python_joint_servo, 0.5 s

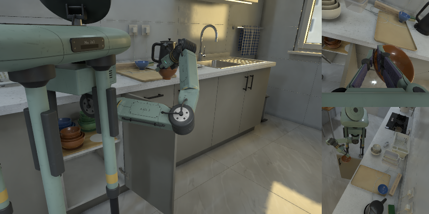R joints 88 82 -49 112 -50 79 -43, 627 -95 942, 43 75 -51, 90 -35 24, 8. Torso joints 435. Base. Camera -461 -596 1150, 86 38 -34, 41 -91 2
arm.servo_j([1.541, 1.439, -0.855, 1.961, -0.869, 1.372, -0.749])
arm.gripper.move(0.008)
torso.move(0.435)
base.move(0.000, 0.000, 0.000)

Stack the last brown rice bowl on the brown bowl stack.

arm.servo_j([1.540, 1.441, -0.854, 1.962, -0.869, 1.371, -0.749])
arm.gripper.move(0.000)
base.move(-0.024, 0.012, 0.000)
